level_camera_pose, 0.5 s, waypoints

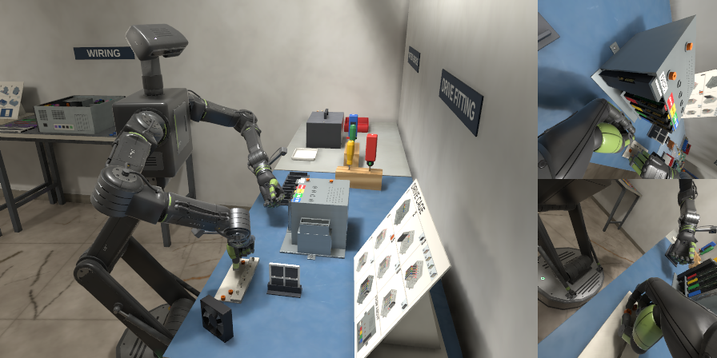R -110 665 1006, 1 100 1, -4 -1 100, 0, tips 18 35 106, 19 57 108, 7 44 65, -10 41 58, -21 41 52. L 5 565 1257, -6 -4 -100, -53 -85 7, 0, tips 15 -44 124, 22 -54 126, 4 -51 125, -13 -51 121, -28 -53 109. Base. Camera 676, -1 37 93, 100 3 0
R473666501501600501496499600000t500500500i500500500m500500500r500500500l500500500 L501641564494496400447415507000t500500500i500500500m500500500r500500500l500500500 B500500500

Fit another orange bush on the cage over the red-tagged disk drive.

R477659509500600501508499600000t500503499i500497498m500500499r500500499 Lt500496499i499503499m500501500
